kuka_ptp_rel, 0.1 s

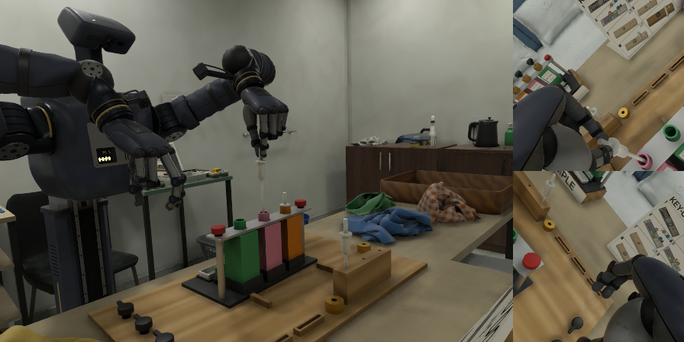R joints 126 52 -118 122 76 -61 64, 505 -173 1027, 0 0 -100, 98 19 0, 55, tips 15 12 124, 24 82 125, 6 82 125, -10 40 66, -21 39 60. L joints 121 34 -106 105 85 -60 54, 555 61 1085, 3 -2 -100, -93 37 -3, 0, tips 15 -35 124, 16 -53 125, 6 -45 63, -10 -43 56, -22 -42 51. Torso joints 647. Base. Camera 1003 -551 1153, -60 79 -14, 80 60 -5

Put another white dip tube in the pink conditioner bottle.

R: PTP_REL {A1 0.24, A2 0.04, A3 0.12, A4 -0.02, A5 0.34, A6 -0.15, A7 -0.19}
L: PTP_REL {A1 -0.47, A2 -0.19, A3 -1.89, A4 0.87, A5 -1.88, A6 1.75, A7 1.76}
SET_torso({t1 -1.9})
